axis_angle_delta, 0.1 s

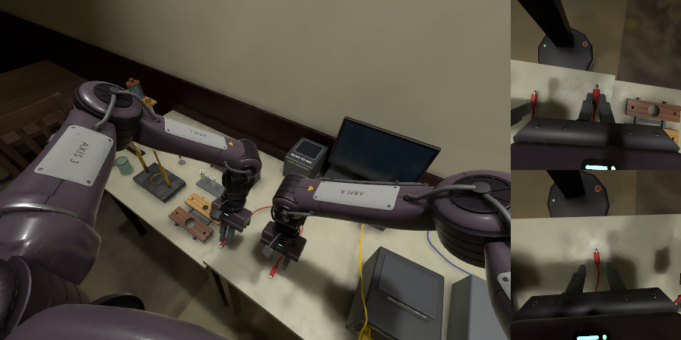R 396 80 62, -20 2 -98, 14 99 -1, 38. L 388 244 85, -40 5 -92, 14 99 0, 11. Base. Camera 130 36 733, 63 27 -73, 39 -92 0

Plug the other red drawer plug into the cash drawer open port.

right position: 0.1 -0.1 0.0; rotation: 0.79 -0.61 -0.06 0.2
left position: 0.0 -0.2 0.1; rotation: 0.80 0.52 -0.29 0.2; gripper: 0.0
base: 0.0 0.0 0.0
